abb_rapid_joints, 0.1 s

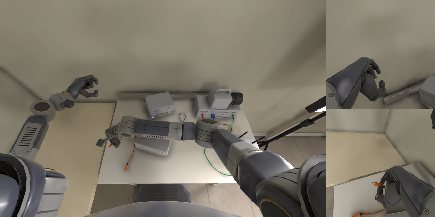R joints -17 46 -75 70 39 -52 44, 316 258 131, -32 13 -94, 66 74 -12, 0, tips 18 35 105, 19 56 107, 6 45 63, -10 42 56, -22 41 51. L joints 91 50 -86 89 111 -32 -39, 552 333 302, 50 -50 -71, -82 -1 -57, 12, tips 17 -28 107, 18 -66 108, 6 -43 74, -10 -40 66, -21 -39 60. Torso joints 778. Base. Head 0 56. Camera 105 3 777, 56 0 -83, 0 -100 0
T_ROB_R: MoveAbsJ [-17.1,46.5,-74.9,70.1,39.5,-52.2,43.8], vmax, fine, tool0;
T_ROB_R: g_MoveTo 0.5;
T_ROB_R: Set_thumb [18.1,35.0,105.3];
T_ROB_R: Set_index [18.7,56.1,106.8];
T_ROB_R: Set_middle [6.3,44.8,62.6];
T_ROB_R: Set_ring [-9.9,42.0,56.1];
T_ROB_R: Set_little [-21.7,41.5,51.1];
T_ROB_L: MoveAbsJ [90.6,49.5,-85.5,88.5,110.9,-32.1,-39.1], vmax, fine, tool0;
T_ROB_L: g_MoveTo 12.2;
T_ROB_L: Set_thumb [17.1,-27.6,106.7];
T_ROB_L: Set_index [17.6,-66.4,108.0];
T_ROB_L: Set_middle [6.3,-43.1,73.7];
T_ROB_L: Set_ring [-9.9,-40.3,66.0];
T_ROB_L: Set_little [-21.4,-38.8,59.6];
Set_torso [778.3];
Set_base [0.0,0.0,0.0];
Set_head [0.1,56.0];

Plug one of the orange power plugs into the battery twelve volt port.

T_ROB_R: MoveAbsJ [-18.3,49.3,-71.8,69.9,38.2,-58.5,51.8], vmax, fine, tool0;
T_ROB_R: g_MoveTo 0.0;
T_ROB_R: Set_thumb [18.4,41.2,101.9];
T_ROB_R: Set_index [19.8,49.7,103.3];
T_ROB_R: Set_middle [6.3,44.8,62.5];
T_ROB_R: Set_ring [-10.4,41.6,56.6];
T_ROB_R: Set_little [-21.1,40.6,51.8];
T_ROB_L: MoveAbsJ [90.7,49.7,-85.5,88.5,110.7,-32.1,-39.0], vmax, fine, tool0;
T_ROB_L: g_MoveTo 12.3;
T_ROB_L: Set_thumb [16.7,-27.8,106.3];
T_ROB_L: Set_index [17.6,-66.3,108.0];
T_ROB_L: Set_middle [6.3,-43.1,73.8];
T_ROB_L: Set_ring [-9.9,-40.4,66.2];
T_ROB_L: Set_little [-20.6,-39.2,59.8];
Set_base [-0.2,-0.1,0.0];
